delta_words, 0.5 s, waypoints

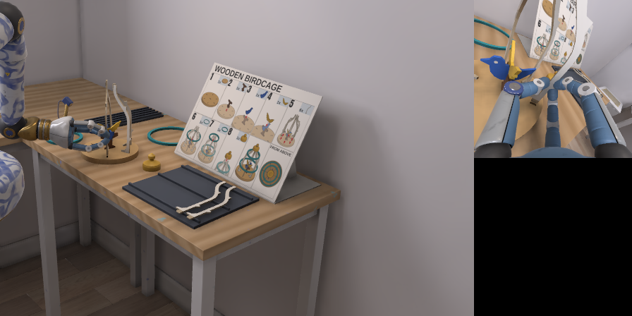R -342 598 1540, 99 11 10, 11 -6 -99, 5, tips 0 -14 145, 7 5 144, -8 4 147. Base. Camera 1478, 2 38 92, 100 -6 0

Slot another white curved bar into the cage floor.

R right 1 down 10 away 1 tipnear 1 tipleft 1 open 24t500531477i476479477m528476473 B500500500
